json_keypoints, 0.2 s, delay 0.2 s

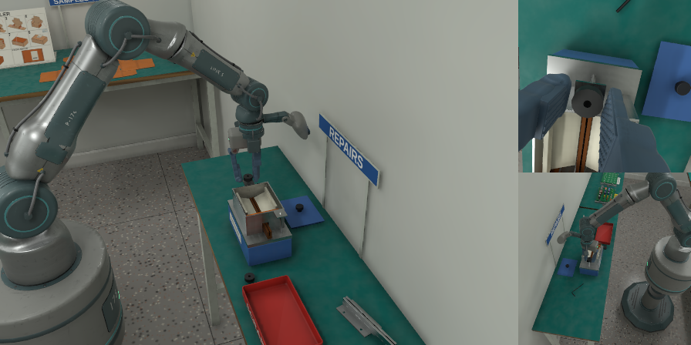R 546 264 157, 0 0 -100, 100 4 0, 31. Base. Camera 438 -901 898, 9 84 -53, 99 -13 -3
{"arm": {"points": [545.8, 264.3, 276.8, 520.3, 263.3, 156.9, 571.1, 265.3, 156.8]}, "base": [0.0, 0.0, 0.000]}

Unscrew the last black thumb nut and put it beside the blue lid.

{"arm": {"points": [541.7, 253.0, 276.6, 523.6, 271.2, 156.7, 558.2, 234.0, 156.6]}}
